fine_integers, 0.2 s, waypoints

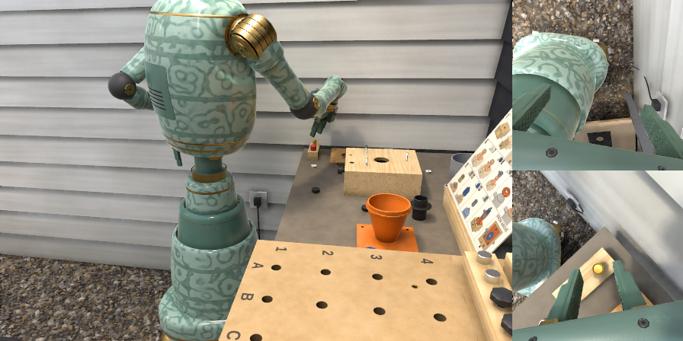R 494 2 812, -10 37 -92, 97 26 0, 38. L 45 266 728, 6 -10 -99, 91 40 1, 110. Base. Camera -647 -1344 1395, 49 78 -39, 84 -54 -4
49400,248,81191,-17117,-22255,-3409,3774,4467,26642,72809,16569,25427,-784,11000,0,0,0

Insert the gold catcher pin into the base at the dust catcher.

49477,439,80717,-17125,-22381,-3436,3774,4464,26642,72814,16502,25393,-823,11000,-1,0,-2
